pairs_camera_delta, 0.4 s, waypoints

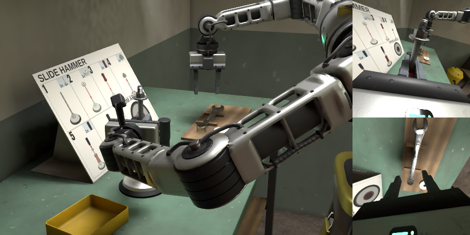R 97 -88 1490, 1 94 34, 100 -2 3, 56. L -78 3 1101, 16 -31 94, 99 5 -15, 12. Base. Camera 546, -1 -94 -34

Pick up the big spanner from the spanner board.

R: position x=+15 y=-7 z=+21 rotation rx=+0.1 ry=+20.9 rz=+7.7 | L: position x=+0 y=+12 z=+4 rotation rx=-0.7 ry=-0.2 rz=-0.1 grip=-11 | base forward=+0 left=+0 turn_left=+0.0
